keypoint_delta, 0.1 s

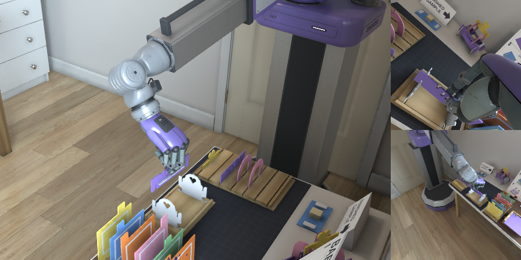R -21 653 858, -1 100 -1, 86 0 -52, 0, tips 15 39 122, 23 55 121, 6 53 123, -8 30 75, -18 31 67. Camera 1494, 3 54 84, 100 -5 0

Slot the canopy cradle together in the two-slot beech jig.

R498507497503500497496500503t500503499i500499500m500499499r500500500l500500501
